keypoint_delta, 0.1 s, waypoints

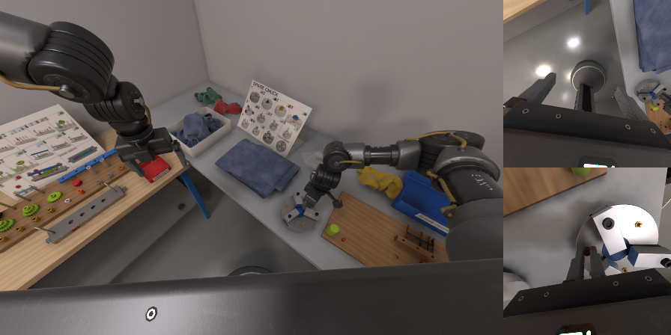R 255 680 317, 0 100 0, -67 0 -75, 12. L -259 391 293, 0 100 0, 96 0 28, 110. Base. Camera 760, 0 80 60, 100 0 0

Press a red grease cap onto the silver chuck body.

R500500500507500508493500493 L500500501501500499501500499 B500500500
